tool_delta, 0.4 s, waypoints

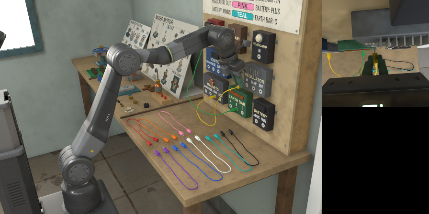R 288 499 1257, 37 91 18, 43 0 -90, 12. Base. Camera 1541, -3 42 91, 100 6 0

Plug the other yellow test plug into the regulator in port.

R508500504500500500488 B500500500
